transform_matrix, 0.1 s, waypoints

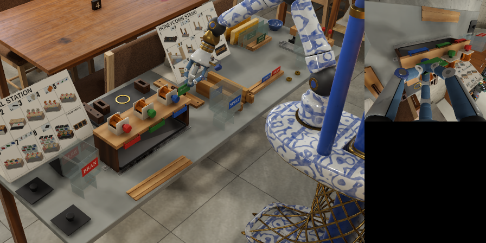R 531 206 255, 7 52 -85, 51 71 48, 0, tips 0 -5 146, 6 3 146, -9 6 147. Base. Camera -552 1428 1342, 53 -58 -62, -73 -68 1
matrix: -0.855 0.513 0.072 0.531 0.471 0.713 0.519 0.206 0.215 0.477 -0.852 0.255; gripper: 0.000; thumb: 0.000 -0.005 0.146; index: 0.006 0.003 0.146; middle: -0.009 0.006 0.147
base: 0.000 0.000 0.000

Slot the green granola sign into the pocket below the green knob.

matrix: -0.859 0.505 0.089 0.534 0.472 0.711 0.522 0.336 0.200 0.490 -0.848 0.238; gripper: 0.027; thumb: 0.000 0.018 0.131; index: -0.020 -0.012 0.123; middle: 0.021 -0.012 0.123
